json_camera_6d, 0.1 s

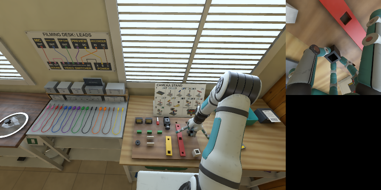R 374 281 961, 0 70 71, 20 -70 69, 36, tips 0 -26 147, 113 -37 129, 15 21 147, -15 21 148, -112 -37 129. Base. Camera 1720, 0 -70 -71
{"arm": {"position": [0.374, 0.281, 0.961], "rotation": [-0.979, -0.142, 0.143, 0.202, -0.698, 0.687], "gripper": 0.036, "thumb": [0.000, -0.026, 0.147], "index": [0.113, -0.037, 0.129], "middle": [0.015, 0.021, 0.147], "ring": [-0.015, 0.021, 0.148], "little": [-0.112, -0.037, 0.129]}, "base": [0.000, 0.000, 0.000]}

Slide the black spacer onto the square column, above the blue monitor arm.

{"arm": {"position": [0.374, 0.281, 0.962], "rotation": [-0.979, -0.142, 0.143, 0.202, -0.697, 0.688], "gripper": 0.017, "thumb": [0.000, 0.002, 0.129], "index": [0.106, -0.034, 0.135], "middle": [0.002, 0.002, 0.133], "ring": [-0.001, 0.000, 0.132], "little": [-0.106, -0.034, 0.135]}, "base": [0.000, 0.000, 0.000]}
